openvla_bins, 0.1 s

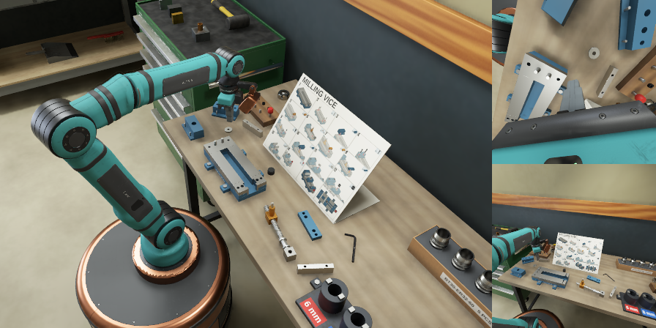R -57 -164 1468, 0 72 70, 28 -67 69, 0. Camera 1842, 1 -72 -70

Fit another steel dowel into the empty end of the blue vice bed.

138 115 141 127 128 128 60
